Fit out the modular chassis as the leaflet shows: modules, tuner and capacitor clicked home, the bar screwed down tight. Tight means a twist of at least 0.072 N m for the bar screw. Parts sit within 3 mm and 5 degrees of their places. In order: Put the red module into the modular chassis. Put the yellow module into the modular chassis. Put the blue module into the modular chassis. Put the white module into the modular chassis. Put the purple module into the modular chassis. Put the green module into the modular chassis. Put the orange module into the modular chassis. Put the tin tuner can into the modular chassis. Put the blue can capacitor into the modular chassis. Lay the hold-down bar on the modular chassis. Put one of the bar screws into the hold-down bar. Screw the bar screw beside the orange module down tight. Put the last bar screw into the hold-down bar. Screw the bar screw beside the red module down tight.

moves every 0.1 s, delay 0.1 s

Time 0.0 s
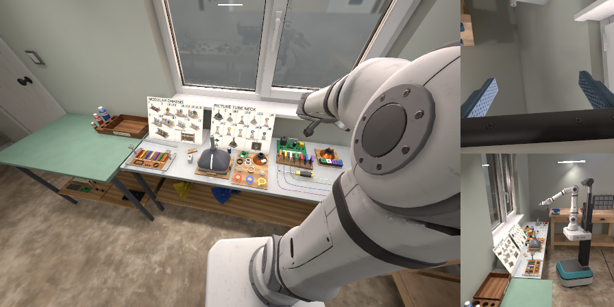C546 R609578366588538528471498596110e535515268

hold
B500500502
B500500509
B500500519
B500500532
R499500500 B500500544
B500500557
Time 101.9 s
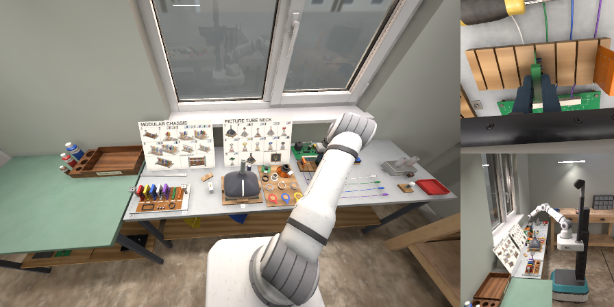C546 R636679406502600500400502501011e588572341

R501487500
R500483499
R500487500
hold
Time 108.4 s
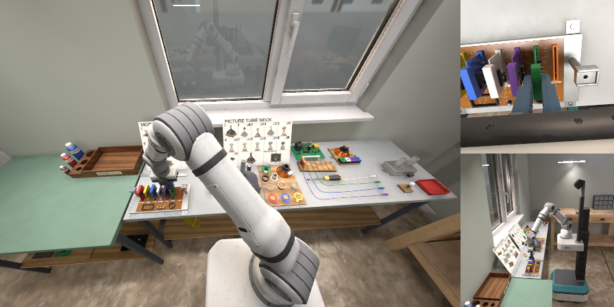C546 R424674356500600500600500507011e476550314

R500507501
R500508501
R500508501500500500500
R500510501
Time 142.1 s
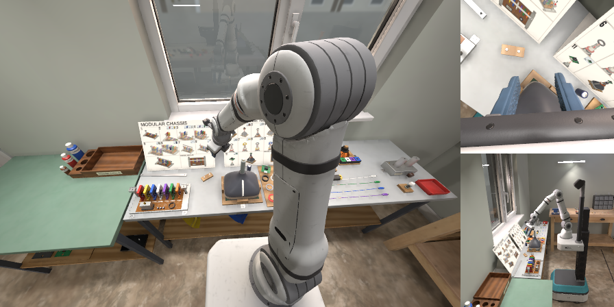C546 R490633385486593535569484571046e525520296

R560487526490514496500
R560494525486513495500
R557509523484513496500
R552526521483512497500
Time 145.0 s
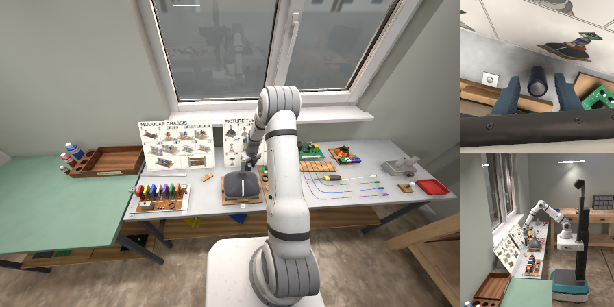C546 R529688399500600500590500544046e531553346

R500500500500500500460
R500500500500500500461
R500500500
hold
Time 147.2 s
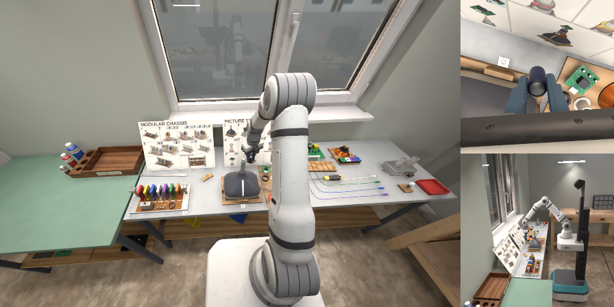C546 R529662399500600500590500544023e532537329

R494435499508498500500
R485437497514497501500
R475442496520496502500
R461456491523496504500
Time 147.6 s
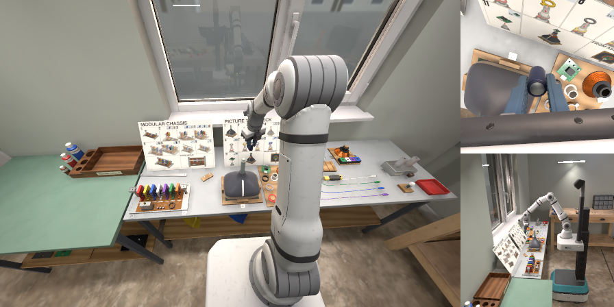C546 R525636399499599515588494547023e531524309

R449472486523495506500
R441492483519494507500
R439506481515494507500
R438514478508494507500
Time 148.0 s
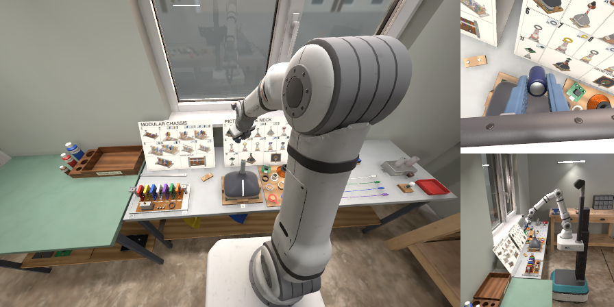C546 R504626393489590543585486550023e528519294

R439516474503493506500
R440517471498493505500
R441518469496493504500
R442518468495493503500
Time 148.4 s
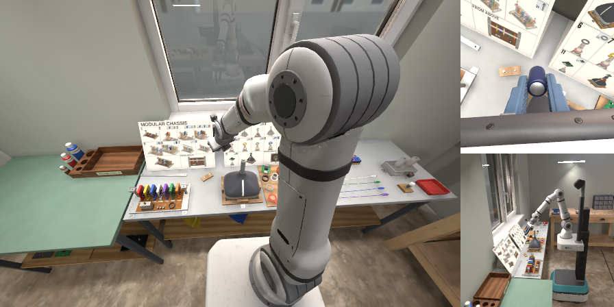C546 R480633383479587545582490557023e522520293

R444519466495492502500
R445519464493492501500
R446519461491493500500
R448519459488494496500
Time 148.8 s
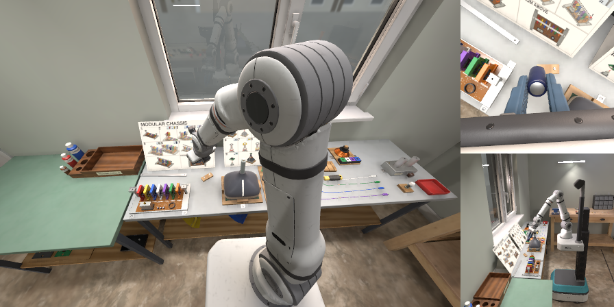C546 R457640369473589536576496565023e513522295

R450520457485494492500
R453523457483494488500
R456527458483495486500
R461535462485496486500
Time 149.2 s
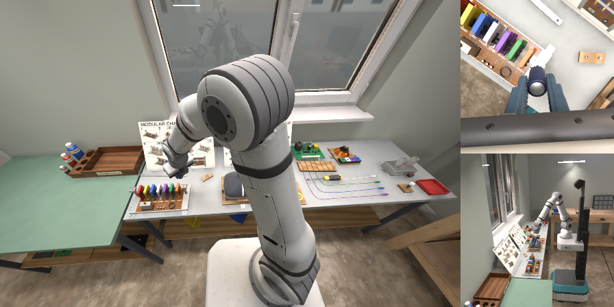C546 R438648351483597515570501571023e497528298

R467544467488496487500
R477554477492497490500
R487558487495497494500
R495550495
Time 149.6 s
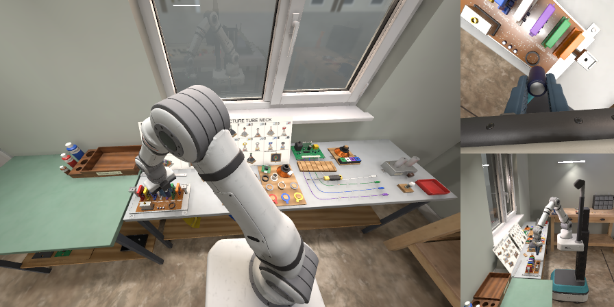C546 R426667340499600501567500575023e479542305

R499536499
R500519500
hold
R500500500
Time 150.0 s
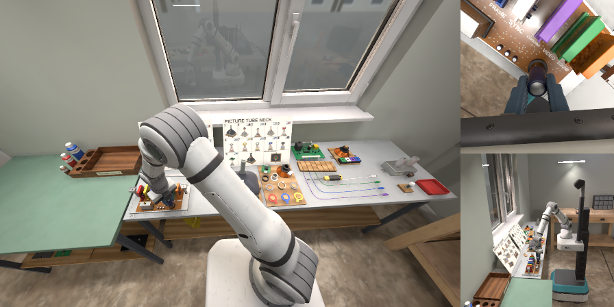C546 R425680339500600499566501575023e474547307

hold
hold
R500501500
R500503501
R500505501
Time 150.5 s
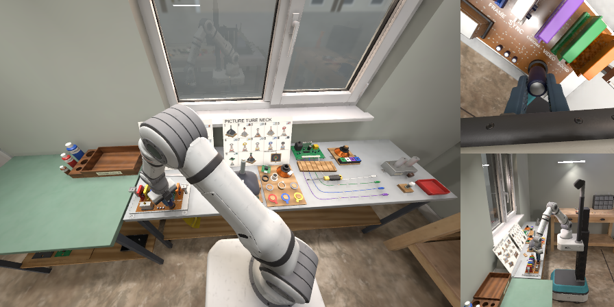C546 R425680339500600499566501575023e473548308

R500505501
R500505500
R500505500
R500506500
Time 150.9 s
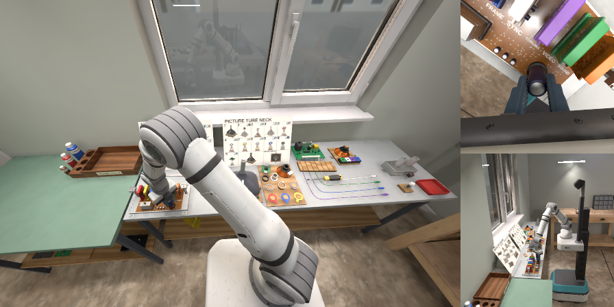C546 R425682339500600499566500575023e472549308

R500505500
R500506500
R500507500
R500509500
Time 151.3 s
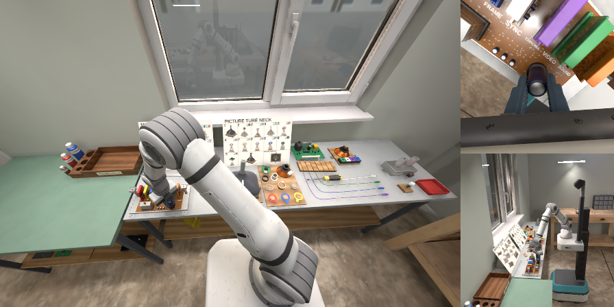C546 R425684339500600499566501575023e472550309

R500510500
R500511500
R500500500
hold
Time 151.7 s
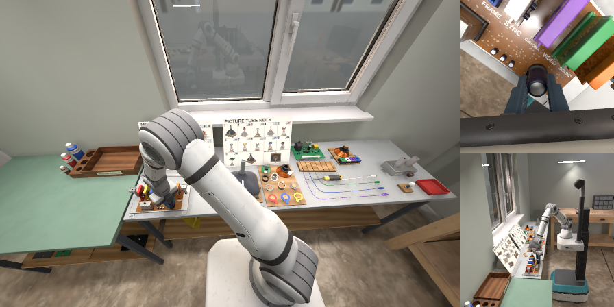C546 R425685339500600500566501575023e471550309

hold
hold
hold
hold
hold
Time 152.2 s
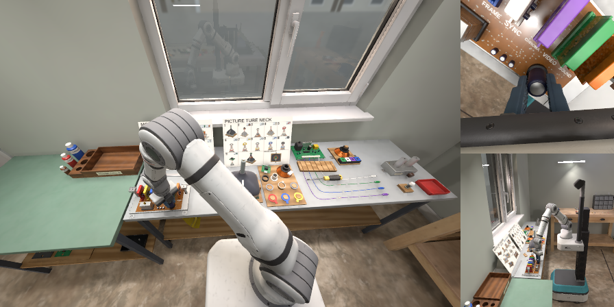C546 R425685339500600499566501575023e472550309

R500499500
R500498500
hold
hold
R500500500
hold
hold
hold
R500500500500500500518
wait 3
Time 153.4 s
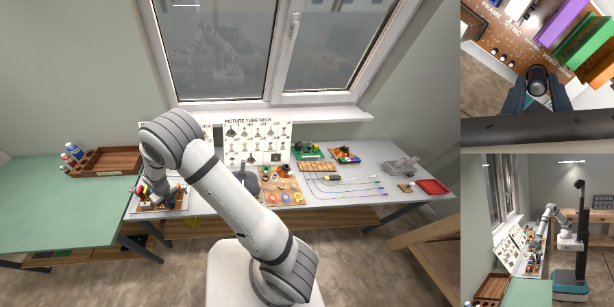C546 R425685339500600499566501575038e472550309

hold
hold
R500496500
R500489500
R500480500
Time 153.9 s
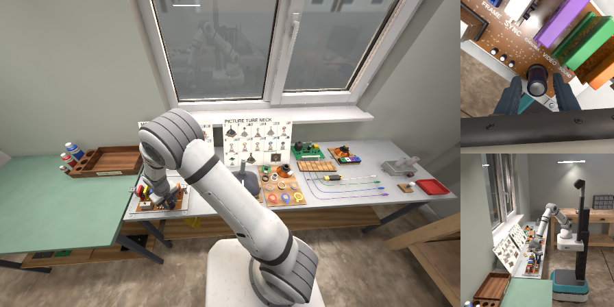C546 R425684339500600499566501575041e472549308

R500473500
R500472500
R500476500
R500483500
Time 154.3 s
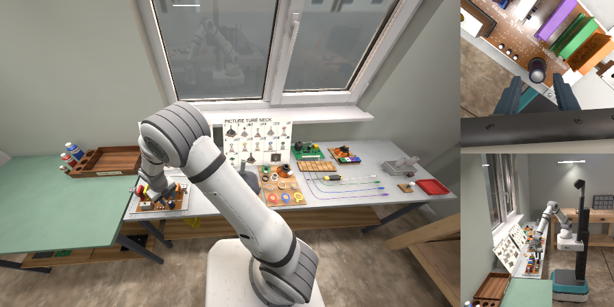C546 R425673339500600499566501575041e477543305

R500491500
hold
hold
R501488505500498502495
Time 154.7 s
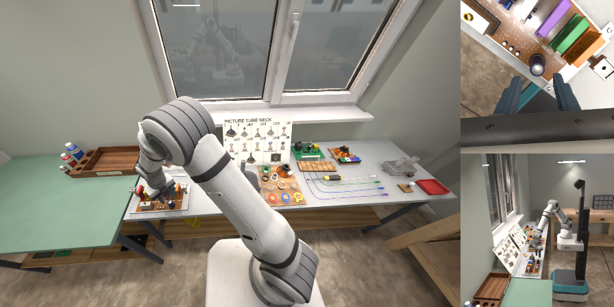C546 R425670339500600499566501575041e478542305

R502476512501494506500
R505471530503488511500
R508476546505483516500
R510486556507480517500
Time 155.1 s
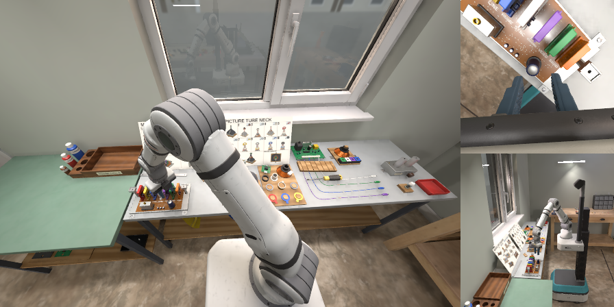C546 R426661347489599501556505583036e487537307

R511494556508478517500
R510503553508478516500
R509510551508479515500
R508518549507480515500
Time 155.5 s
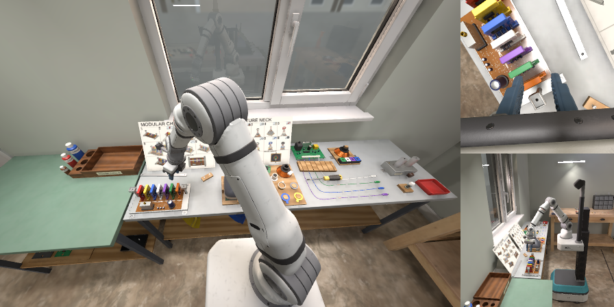C546 R430660369465594504528507596036e494540319

R506525548507481517500
R502529541506485515500
R496529526505490510500
R492522510503495505500
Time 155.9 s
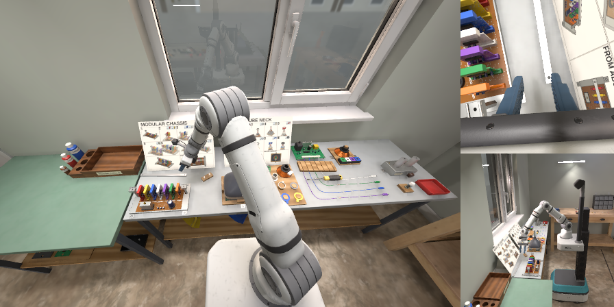C546 R432670387446584501504502600036e495552334

R494512501
R498503500501500501500
hold
hold
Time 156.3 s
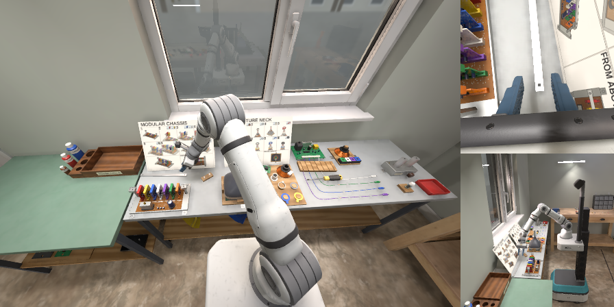C546 R430675389443582501502500600036e494555336

hold
R489503500
R477508500500499500500
R465513500
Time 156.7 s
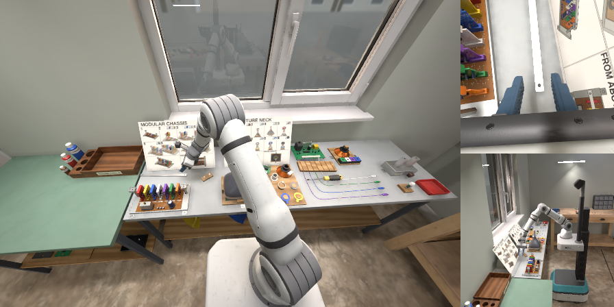C546 R428676389443582501502500600036e492557337

R460515500
R459516500
R460518500500500501500
R464520500
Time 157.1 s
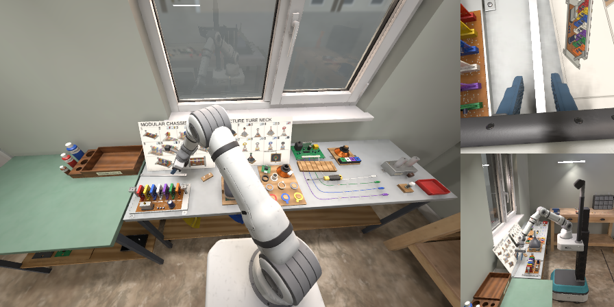C546 R412682389443582500500500600036e482567337

R470521500
R479518500
R488514500
R495507500
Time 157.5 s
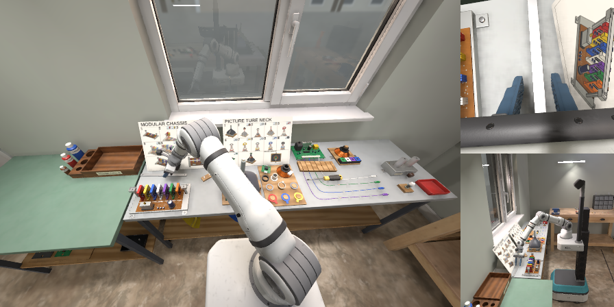C546 R401690389443582500500500600036e476576338

hold
hold
hold
R501501501
R501502501
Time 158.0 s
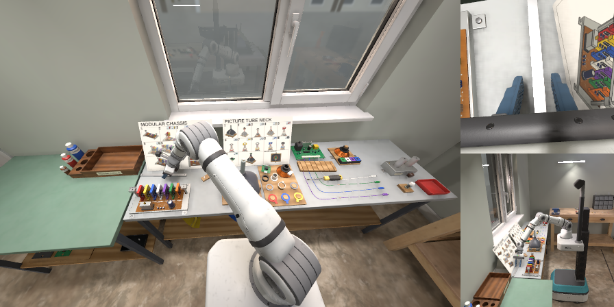C546 R400691389442582500500500600036e476577338

R500503501500499499500
R500503501
R500503500
R500502500
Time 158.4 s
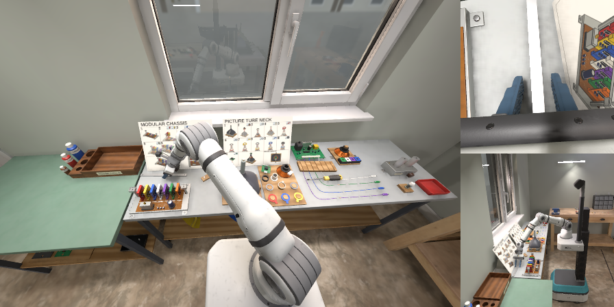C546 R400693389443582500500500600036e476578339

R500503500
R500500500
hold
hold
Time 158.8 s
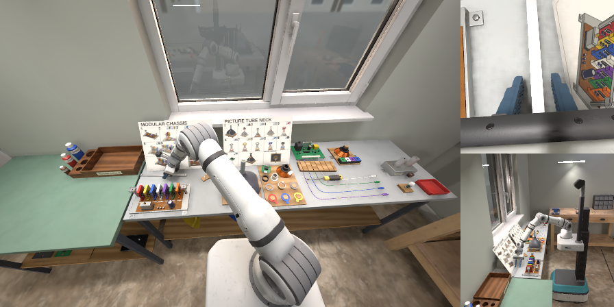C546 R400693389443582500500500600036e476578339

hold
hold
hold
R500499500
R500498500
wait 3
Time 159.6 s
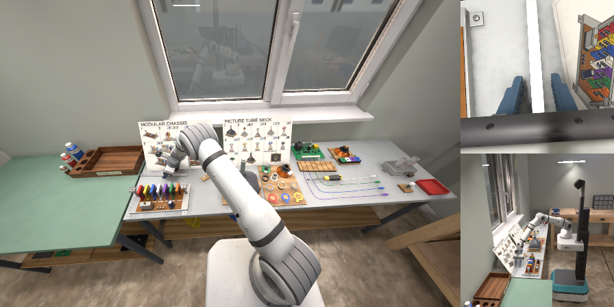C546 R400692389443582500500500600036e476577339

R500500500500500500464
hold
hold
hold
hold
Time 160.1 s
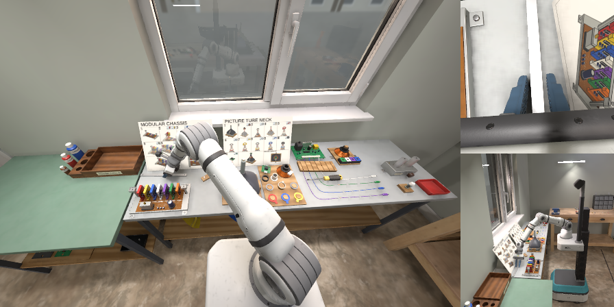C546 R400692389443582500500500600016e476577339

hold
R500498500
R500493500
R500486500
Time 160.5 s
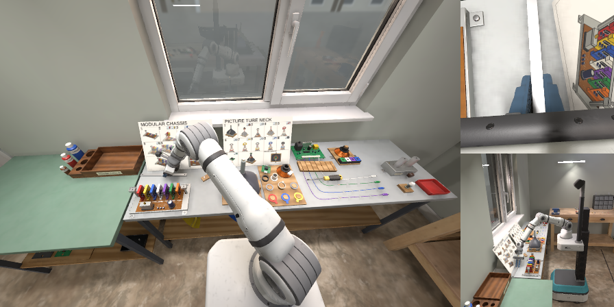C546 R400691389443582500500500600015e476577338

R500479499
R500476499
R501483499
R501493500
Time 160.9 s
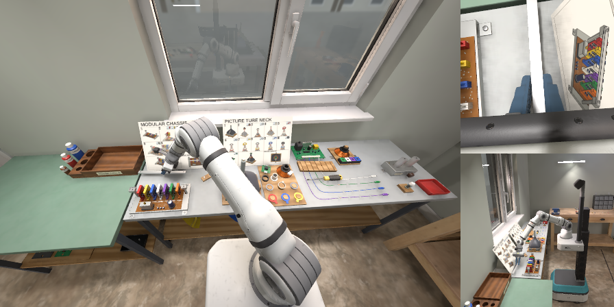C546 R400683389443582500500500600015e477571337

hold
hold
R500488500
R500476498501500501500
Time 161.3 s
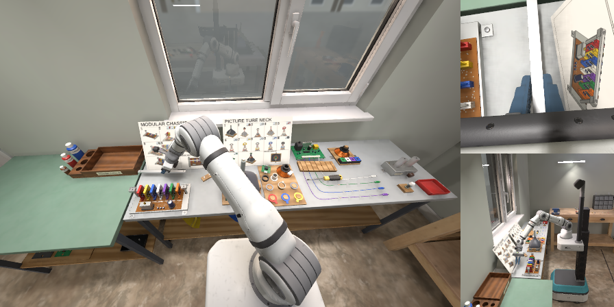C546 R401682389443582500500500600015e478571336

R503463489
R506459477501499500500
R509463464502497500500
R511471454502497500500
